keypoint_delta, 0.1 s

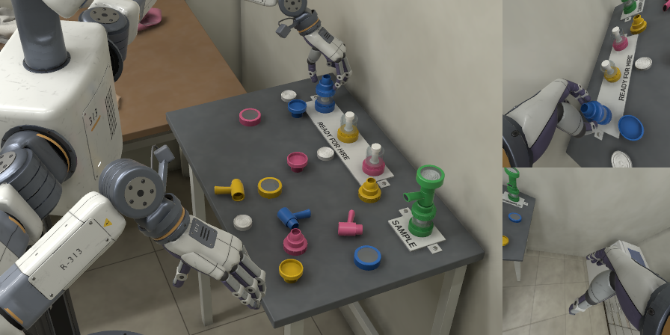R -58 867 731, 0 100 0, 99 0 -14, 96, tips 15 -12 123, 21 106 124, 4 106 125, -13 107 122, -28 104 102. L 177 1098 1586, -1 100 0, -91 -1 42, 44, tips 15 -17 124, 24 -76 126, 6 -77 125, -10 -41 65, -22 -40 57. Base. Camera 1186, -1 66 75, 100 1 0

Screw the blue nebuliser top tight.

R500500500 L501500500498500478500500519t500500500i500499500m500500500r500500501l500500502 B500500500
